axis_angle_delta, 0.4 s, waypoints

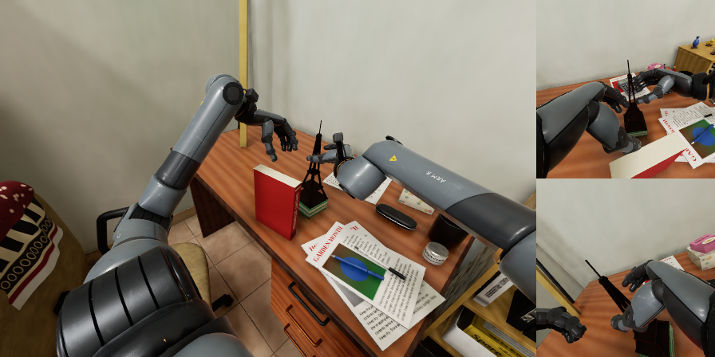R 588 410 227, 3 92 -38, 100 -3 -1, 59, tips 17 9 123, 27 84 124, 6 85 124, -16 84 121. L 481 459 255, 8 -47 -88, -99 -15 -1, 62, tips 16 -7 124, 27 -86 125, 6 -86 125, -16 -86 121. Camera 106 69 542, 52 63 -58, 77 -63 0

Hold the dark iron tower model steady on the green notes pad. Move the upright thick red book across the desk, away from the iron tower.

right position: 0.1 1.7 -0.6; rotation: 0.55 -0.51 -0.66 0.7; gripper: 5.9; thumb: 0.0 0.0 0.0; index: 0.0 0.0 0.0; middle: 0.0 0.1 0.0; ring: 0.0 -0.1 0.0
left position: -5.6 -0.7 -0.4; rotation: 0.69 0.18 0.70 3.9; thumb: 0.0 0.0 0.0; index: 0.0 0.0 0.0; middle: 0.0 0.0 0.0; ring: 0.0 0.0 0.0
